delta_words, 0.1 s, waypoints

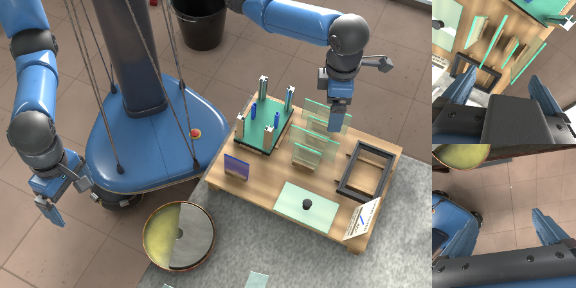R -326 912 423, 5 99 -12, -42 -8 -90, 94. L 241 901 636, 5 100 -6, 13 5 99, 94. Base. Camera 1091, -3 85 52, 100 3 0

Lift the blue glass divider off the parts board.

R right 1 up 1 away 1 tipaway 0 L left 9 up 2 tipaway 0 close 40 B500501500
